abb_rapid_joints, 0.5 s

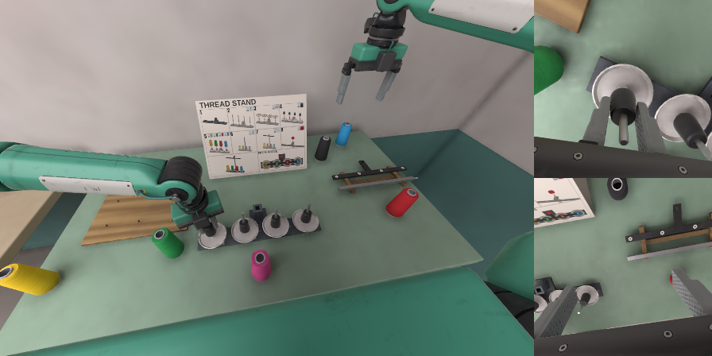R joints 131 51 -116 91 115 -97 36, 585 -352 1102, 0 0 -100, 0 -100 0, 110. L joints 99 37 -106 132 -92 77 -70, 398 115 844, 1 -1 -100, 27 -96 1, 28. Torso joints 529. Base. Camera 133 -14 1318, 66 -11 -74, -16 -99 0
T_ROB_R: MoveAbsJ [131.2,51.4,-115.5,91.4,114.6,-97.4,36.0], vmax, fine, tool0;
T_ROB_R: g_MoveTo 110.0;
T_ROB_L: MoveAbsJ [99.4,37.5,-106.5,132.1,-92.4,76.6,-70.2], vmax, fine, tool0;
T_ROB_L: g_MoveTo 28.3;
Set_torso [528.8];
Set_base [0.0,0.0,0.0];

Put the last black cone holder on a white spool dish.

T_ROB_R: MoveAbsJ [131.3,51.3,-115.5,91.3,114.7,-97.5,35.9], vmax, fine, tool0;
T_ROB_L: MoveAbsJ [98.4,37.1,-107.7,131.9,-94.3,75.8,-69.7], vmax, fine, tool0;
T_ROB_L: g_MoveTo 0.0;
Set_torso [527.6];
